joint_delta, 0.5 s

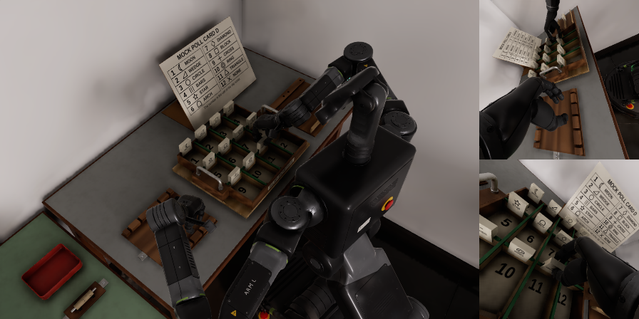R joints 98 36 -103 131 46 -78 91, 403 -66 96, 2 0 -100, 98 20 2, 10, tips 15 34 124, 24 60 125, 6 60 125, -10 43 56, -22 41 51. L joints 103 113 -89 134 116 -68 -39, 256 348 165, 0 0 -100, -54 84 0, 30, tips 15 -25 124, 24 -70 125, 7 -69 125, -10 -41 66, -22 -39 60. Torso joints 253. Base. Camera -261 634 1150, 48 -42 -77, -66 -75 1

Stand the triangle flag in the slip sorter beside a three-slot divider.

R482499490495475505505490t501512496i499494498m500495498r500500500l500500500 L500500500500500500500501t500501500i500500500m500500500r500500499l500500500 B500500500
